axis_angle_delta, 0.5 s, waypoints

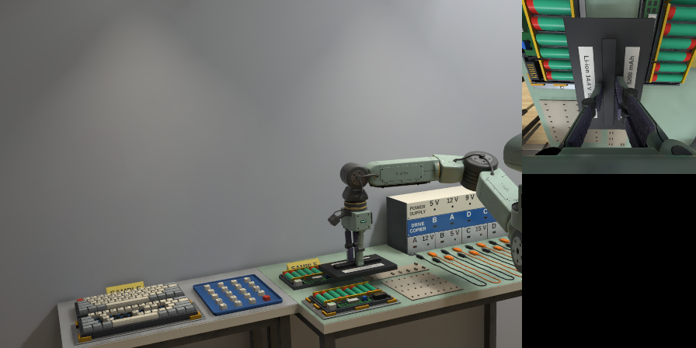R 705 141 881, 1 0 -100, 97 -23 1, 19. Camera -548 1328 1453, 81 -56 -18, -58 -82 -6

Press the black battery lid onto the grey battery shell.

position: -7.6 9.7 -0.5; rotation: 0.13 0.07 -0.99 1.3; gripper: 1.0
